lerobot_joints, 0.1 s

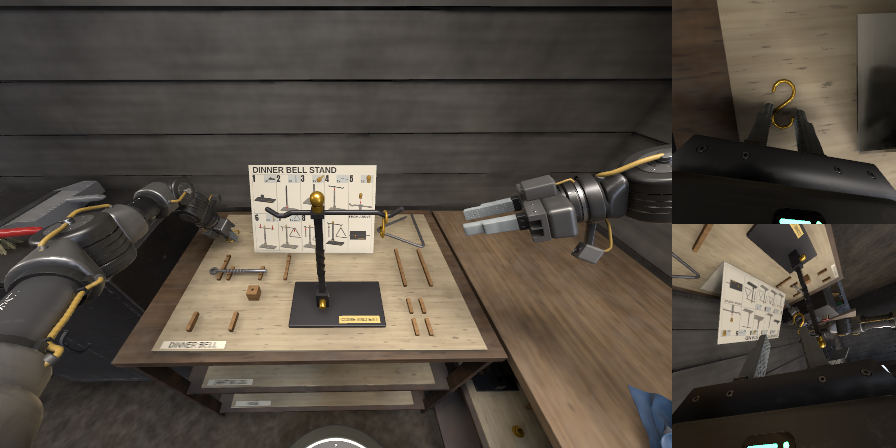R joints 118 77 -96 131 -42 23 103, 442 -246 1134, 32 77 -56, -90 43 8, 42. L joints 78 31 -83 38 -60 -2 77, 736 396 807, 36 -12 -93, -31 -95 0, 31. Torso joints 692. Base. Head 0 41. Camera 134 0 1396, 75 0 -66, 0 -100 0
{"right_j1.pos": 117.7, "right_j2.pos": 76.8, "right_j3.pos": -95.5, "right_j4.pos": 131.2, "right_j5.pos": -42.1, "right_j6.pos": 22.8, "right_j7.pos": 103.4, "right_grip.pos": 38, "left_j1.pos": 77.6, "left_j2.pos": 31.2, "left_j3.pos": -83.3, "left_j4.pos": 38.5, "left_j5.pos": -60.2, "left_j6.pos": -1.8, "left_j7.pos": 76.6, "left_grip.pos": 28, "t1.pos": 691.7, "forward.pos": 0.0, "left.pos": 0.0, "turn_left.pos": 0.0, "pan.pos": -0.1, "tilt.pos": 41.2}

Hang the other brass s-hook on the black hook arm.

{"right_j1.pos": 117.5, "right_j2.pos": 75.4, "right_j3.pos": -95.7, "right_j4.pos": 129.7, "right_j5.pos": -42.4, "right_j6.pos": 23.3, "right_j7.pos": 102.1, "right_grip.pos": 38, "left_j1.pos": 78.1, "left_j2.pos": 31.3, "left_j3.pos": -83.2, "left_j4.pos": 38.8, "left_j5.pos": -60.8, "left_j6.pos": -1.9, "left_j7.pos": 76.8, "left_grip.pos": 0, "t1.pos": 691.8, "forward.pos": 0.0, "left.pos": 0.0, "turn_left.pos": 0.0, "pan.pos": -0.1, "tilt.pos": 41.2}
